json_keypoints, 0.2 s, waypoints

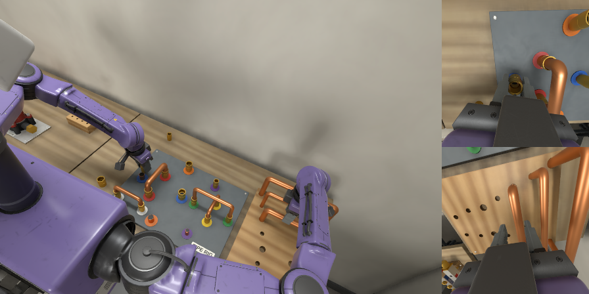R 471 -521 990, -1 1 -100, 100 -3 -1, 38. L 439 59 933, 17 -4 -98, -24 -97 0, 28. Base. Camera -39 -369 1741, 66 18 -73, 40 -91 14
{"right": {"points": [472.2, -521.4, 1109.8, 442.1, -519.8, 990.0, 500.4, -521.7, 989.5]}, "left": {"points": [418.7, 63.8, 1050.6, 433.5, 35.3, 932.5, 445.2, 82.3, 932.6]}, "base": [0.0, 0.0, 0.000]}

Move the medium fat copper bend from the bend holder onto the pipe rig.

{"right": {"points": [477.8, -544.8, 1105.6, 448.3, -544.0, 985.7, 506.6, -546.0, 985.5]}, "left": {"points": [402.6, 67.5, 1051.8, 419.8, 52.4, 933.5, 425.0, 71.9, 933.5]}}
